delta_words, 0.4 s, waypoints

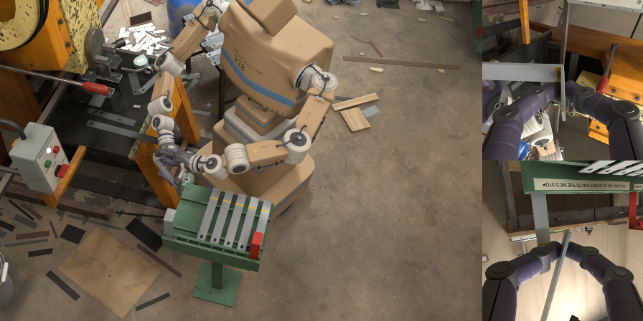R -169 1519 925, 24 23 -94, 97 -12 22, 0, tips 0 -8 145, 0 7 146. L -206 1351 922, -83 38 42, -42 -91 -2, 0, tips 0 7 144, 0 -6 145. Base. Camera 1655, 4 83 56, 100 -5 0

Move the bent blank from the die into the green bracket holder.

R left 2 up 1 away 7 tipaway 0 open 39t500475500i500524500 L up 3 near 1 ccw 1 tipleft 1 open 1t500475484i500538472
